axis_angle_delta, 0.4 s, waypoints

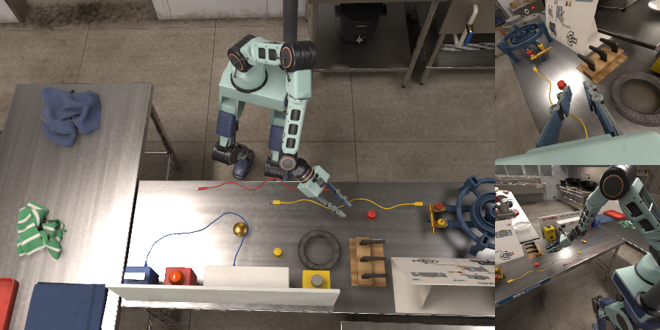R 430 486 105, 18 78 -59, 97 -22 0, 31. Base. Camera 1092 478 1758, -39 -20 -90, -32 94 -7

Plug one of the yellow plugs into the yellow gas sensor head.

position: -7.3 12.3 -0.3; rotation: -0.55 0.07 0.83 13.4
base: 0.0 0.0 0.0
